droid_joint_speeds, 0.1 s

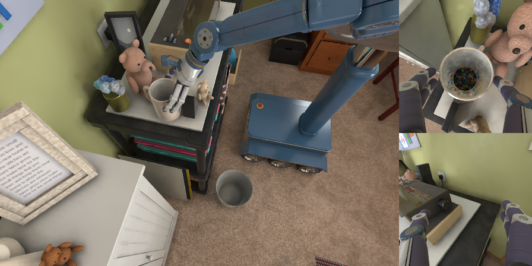R joints 152 44 116 99 -29 -72, 632 -236 1122, 76 57 -31, 58 -81 -4, 126, tips 0 -75 146, 12 74 147, -12 74 147. L joints 156 46 101 96 30 -36, 619 476 1062, 54 19 -82, 33 -94 0, 105, tips 0 60 147, 12 -62 148, -12 -61 148. Torso joints 759. Camera 416 863 1628, 12 -42 -90, -97 -24 -2

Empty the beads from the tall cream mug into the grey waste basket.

[0.00, -0.01, 0.00, 0.01, 0.00, 0.00, 0.00, 0.000, 0.000, 0.000, 0.000, 0.000, 0.000, 0.000, 0.000, 0.000, -0.29, -0.10, -0.15, -0.01, -0.22, 0.08, 0.23, 0.000, -0.095, 0.017, 0.000, 0.077, 0.016, 0.000, 0.074, 0.016, 0.000]
